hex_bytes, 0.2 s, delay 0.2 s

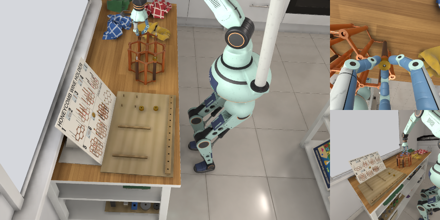R -93 1019 1495, 0 100 -1, 38 1 93, 20, tips 0 -18 146, 15 8 145, -16 9 146. Base. Camera 1189, 4 75 66, 100 -6 0

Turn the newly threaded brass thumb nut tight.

80280380D80181DD0AF66800800800800800800800800800800800800
